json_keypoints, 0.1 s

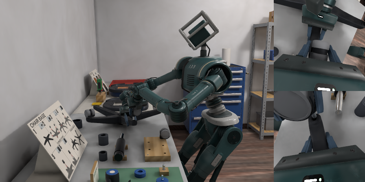R 477 -42 806, -12 68 -73, 98 18 1, 42. L 455 -9 890, 5 -57 -82, -98 -17 6, 56. Base. Camera 647 1492 1326, -13 -97 -20, -99 14 -3
{"right": {"points": [491.1, -123.1, 893.2, 446.9, -47.2, 805.8, 507.8, -36.2, 806.4]}, "left": {"points": [449.5, 59.6, 988.1, 418.2, -15.4, 892.1, 492.5, -2.8, 887.7]}, "base": [0.0, 0.0, 0.000]}

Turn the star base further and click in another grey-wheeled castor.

{"right": {"points": [491.1, -124.5, 891.7, 452.8, -47.8, 803.8, 503.9, -39.0, 804.6]}, "left": {"points": [447.0, 59.6, 978.6, 420.6, -14.6, 882.2, 485.2, -3.6, 878.4]}, "base": [-0.1, 0.1, 0.000]}
